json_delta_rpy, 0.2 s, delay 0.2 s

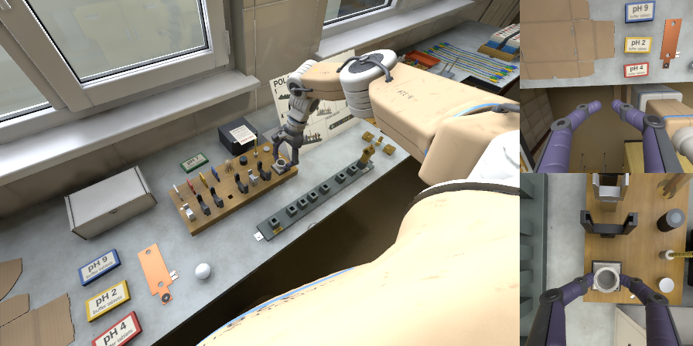R 459 -408 61, 0 26 -97, 100 0 0, 31, tips 0 -24 145, 0 24 146. L 274 328 248, -2 0 -100, 0 -100 0, 14, tips 0 16 146, 0 -15 147. Base. Head -35 51. Camera 79 -44 653, 51 -36 -78, -58 -82 0

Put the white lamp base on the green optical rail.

{"right": {"position": {"x": -1.5, "y": 1.5, "z": 25.5}, "grip": 0.12}, "left": {"grip": 0.12}}
